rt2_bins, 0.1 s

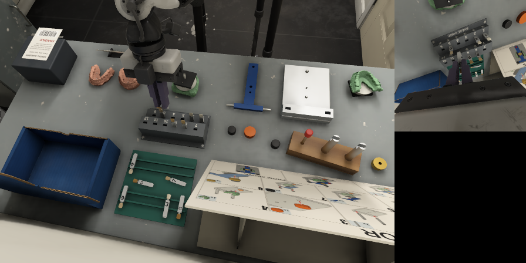R 704 -230 104, 34 1 -94, 28 95 11, 8. Base. Camera 1018 -112 609, -42 -7 -90, 2 100 -9

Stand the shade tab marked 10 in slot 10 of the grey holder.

0 129 129 128 120 115 130 255 128 128 128
